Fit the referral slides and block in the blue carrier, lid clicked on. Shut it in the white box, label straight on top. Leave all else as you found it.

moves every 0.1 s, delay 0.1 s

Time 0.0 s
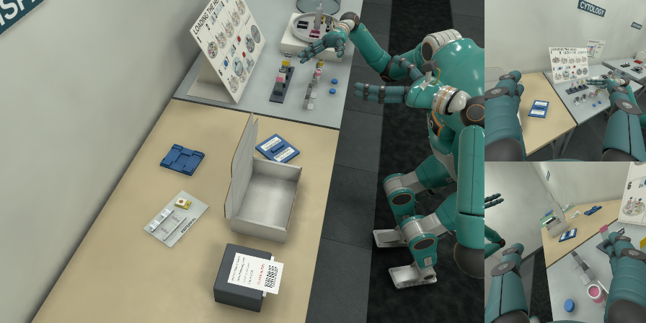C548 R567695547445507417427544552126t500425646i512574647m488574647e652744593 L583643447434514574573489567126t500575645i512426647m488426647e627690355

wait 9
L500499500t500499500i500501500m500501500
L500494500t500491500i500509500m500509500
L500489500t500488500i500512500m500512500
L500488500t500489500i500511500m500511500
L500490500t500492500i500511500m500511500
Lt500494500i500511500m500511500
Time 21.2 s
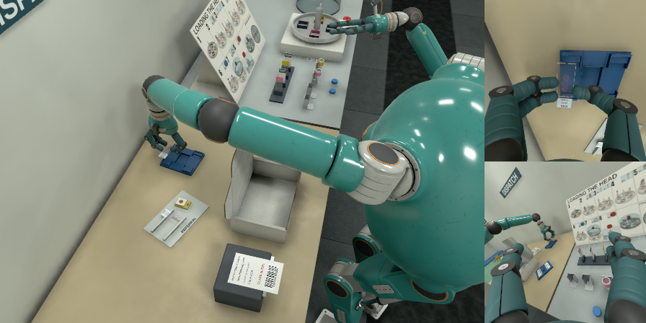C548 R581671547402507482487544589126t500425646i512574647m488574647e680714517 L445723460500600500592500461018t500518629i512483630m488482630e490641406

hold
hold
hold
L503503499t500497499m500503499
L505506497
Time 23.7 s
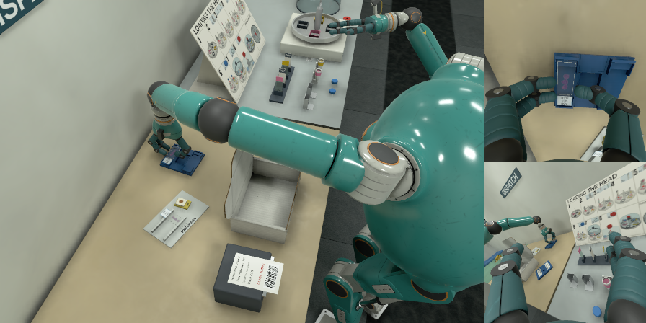C548 R581671547402507482487544589126t500425646i512574647m488574647e680714517 L448727459499600500592501462024t500521629i512480630m488480630e490640404

L502484487500511500500
L502489478499519500500
L503494472499525500500
L504498468499528500500e496490468
L504498467500529500500e498491468
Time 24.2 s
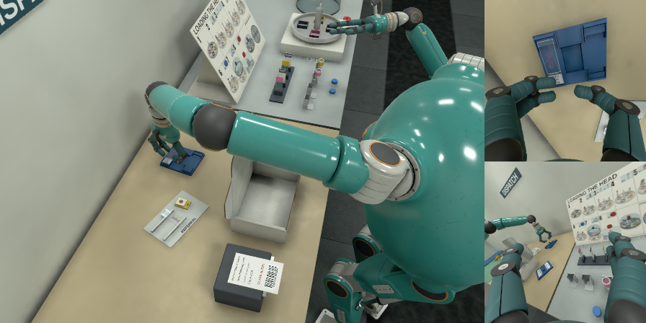C548 R581671547402507482487544589126t500425646i512574647m488574647e680714517 L449721449499600500576501435024t500521629i512480630m488479630e489635394

L504498467500529500500e499493467
L505498467499529500500e500495468
L504498468499528500500
L504498468499528500500
L504498467499529500500
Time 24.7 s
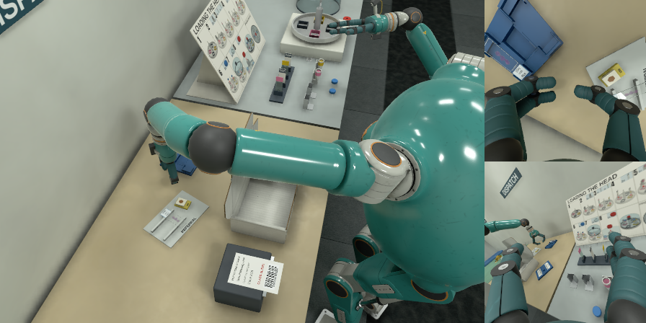C548 R581671547402507482487544589126t500425646i512574647m488574647e680714517 L451720432500600501532501405024t500521629i512480630m488479630e489631376

L504498467500529500500
L504498467500528500500
L504498467499528500500e508498471
L504498468499528500500e509498472
L504498470499528500500e509500473
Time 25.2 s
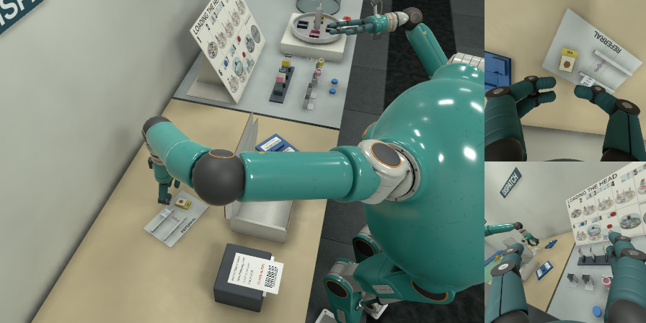C548 R581671547402507482487544589126t500425646i512574647m488574647e680714517 L454719414500600501480500402024t500521629i512480630m488479630e492631358

L503500472499525500500
L503503476499521500500
L502507483500515500500
L501510490500509500500
L501509496
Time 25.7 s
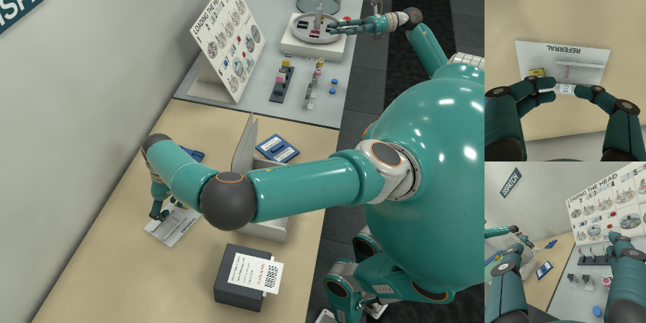C548 R581671547402507482487544589126t500425646i512574647m488574647e680714517 L456720402500600500445500417024t500521629i512480630m488479630e496632347

L500504499500501500500
hold
hold
hold
L500506500
L500512500499500500500
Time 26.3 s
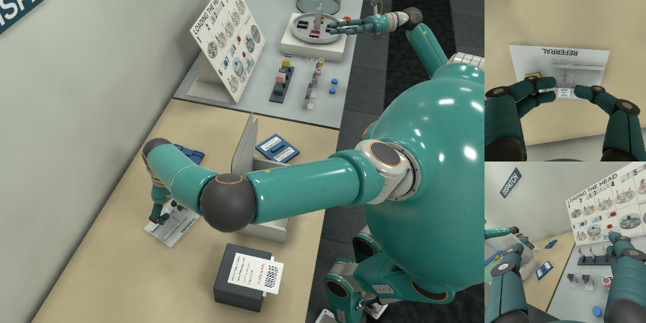C548 R581671547402507482487544589126t500425646i512574647m488574647e680714517 L456722401500600500443500418024t500521629i512480630m488479630e496632346

L500514500
L500511501
L500509500
L500507500
L500504500
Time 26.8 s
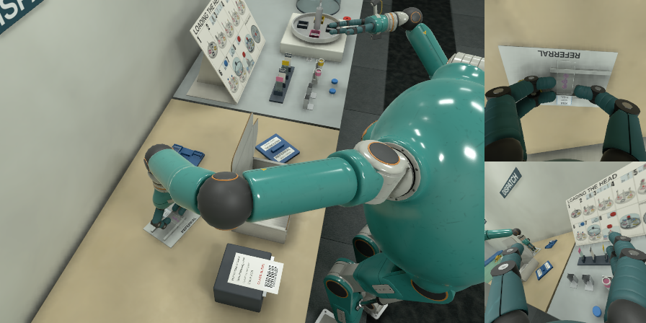C548 R581671547402507482487544589126t500425646i512574647m488574647e680714517 L456728401500600499443500418024t500521629i512480630m488479630e495634348

hold
hold
Lt500495500i500505500m500505500
hold
Lm500505500
Lt500501500i500500499m500500499
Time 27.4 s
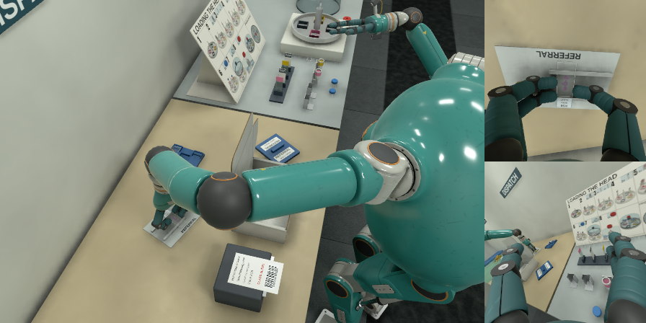C548 R581671547402507482487544589126t500425646i512574647m488574647e680714517 L456729401500600500443500418019t500518629i512482630m488482631e495634349

Lt500499498i500501499m500501499
hold
Lt500497499i500502500m500502500
hold
hold
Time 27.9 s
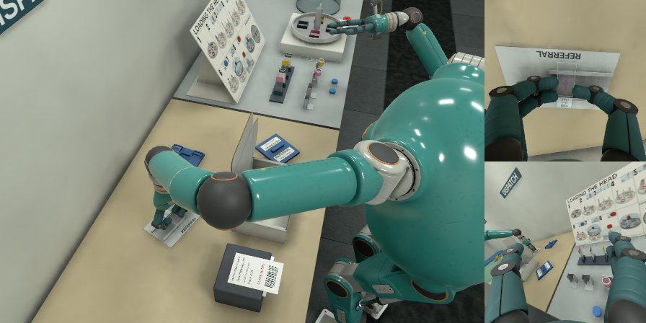C548 R581671547402507482487544589126t500425646i512574647m488574647e680714517 L456729401500600500443500418018t500518629i512483630m488483630e495634349

Lm500502499
hold
L500498500
L500493500
L501488505500504501500
L502486513500510501500
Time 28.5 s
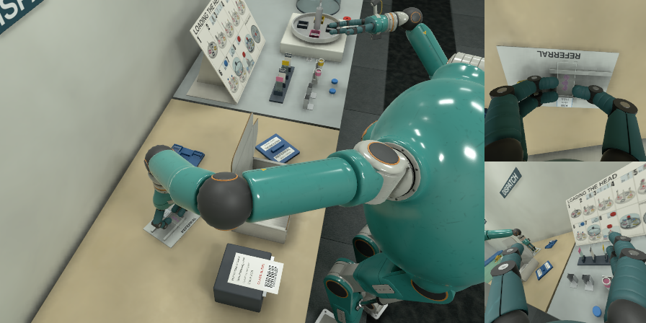C548 R581671547402507482487544589126t500425646i512574647m488574647e680714517 L456727401500600500443500418018t500518629i512483631m488483630e495634348

L504489522500517500500e496494514
L505494530500523500500
L506497536500527500500
L507498537500528500500
L506499537500528500500
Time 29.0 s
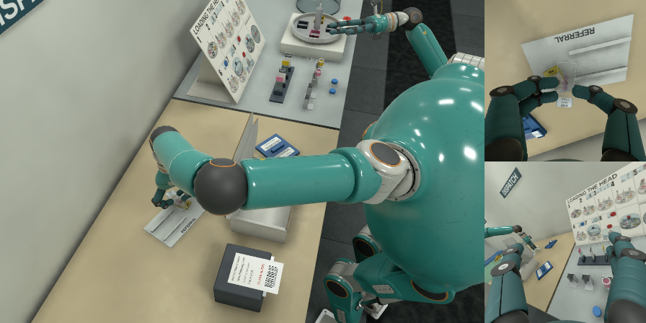C548 R581671547402507482487544589126t500425646i512574647m488574647e680714517 L458723414500600500419500441018t500518629i512483631m488483630e493632356

L506499537500528500500
L507499537500528500500e495499529
L507498536500528500500e496499530
L506498536500527501500e497500530
L506499536500527500500
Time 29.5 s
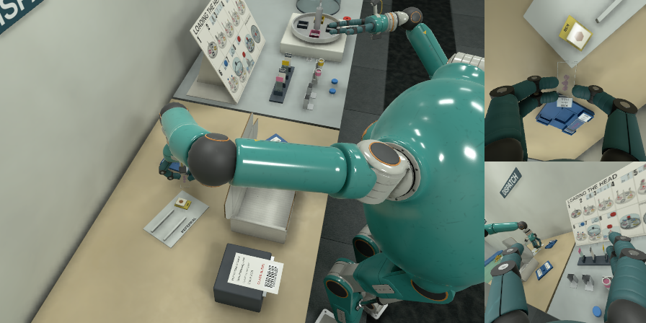C548 R581671547402507482487544589126t500425646i512574647m488574647e680714517 L461722434500600500401500489018t500518629i512483631m488483630e489632371

L506498534500525500500
L505500528500521500500
L504503522501517501500
L503508516501513501500
L502509510500508500500
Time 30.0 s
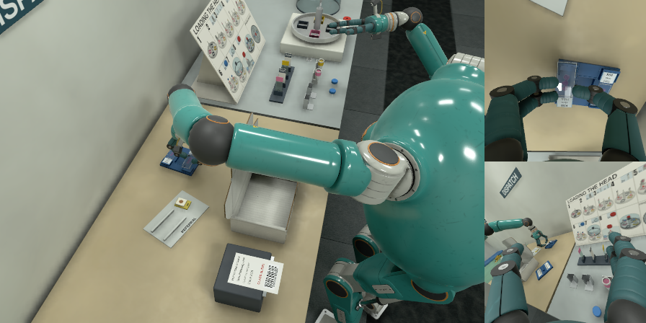C548 R581671547402507482487544589126t500425646i512574647m488574647e680714517 L464722450500600500405500531018t500518629i512483631m488483630e488635385

hold
hold
hold
hold
hold
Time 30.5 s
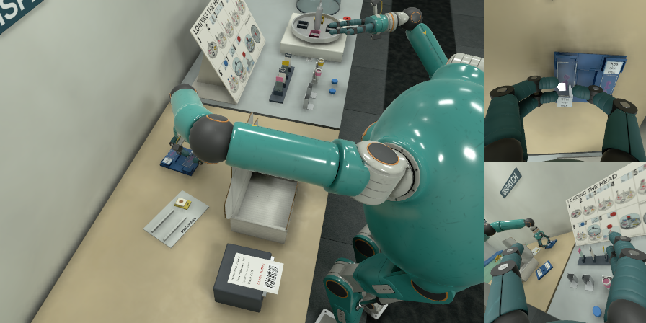C548 R581671547402507482487544589126t500425646i512574647m488574647e680714517 L464724452500600500407500538018t500518629i512483631m488483630e488637387

L500505500499500501500i500502499
L501509501498500501500
L501510501
L500508500
L500505500
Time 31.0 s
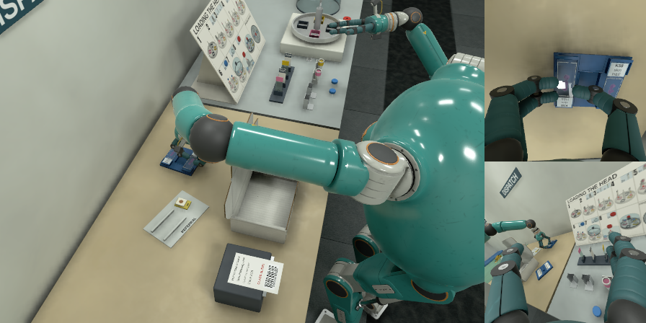C548 R581671547402507482487544589126t500425646i512574647m488574647e680714517 L464727453499600498407500538018t500518629i512483630m488483630e487638389

Lt500498499
Lt500499500i500501500m500501500
Lt500501500i500499500m500499500
Lt500502500i500497500m500497500
Lt500503500
hold
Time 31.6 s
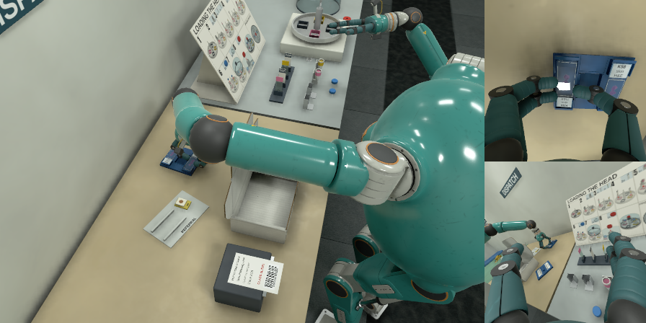C548 R581671547402507482487544589126t500425646i512574647m488574647e680714517 L464728453499600499407500538021t500519629i512482631m488481630e487639389

hold
hold
L500494499
L500488499500499500500t500499500e502490498
L500484495500493500500
L499484490500487500500
